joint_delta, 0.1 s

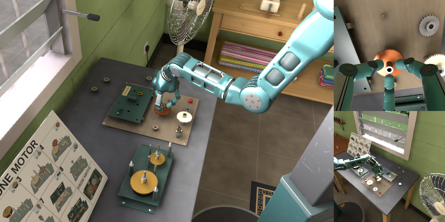R joints -30 9 81 -14 -52 -157, 454 210 61, 0 0 -100, -98 -21 0, 25, tips 0 -20 152, 18 10 152, -18 10 152. Torso joints 811. Base. Camera -334 617 892, 63 -34 -70, -40 -91 9

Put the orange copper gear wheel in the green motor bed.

R500500484496517505488t500506499i494496499m506496499 B500500500
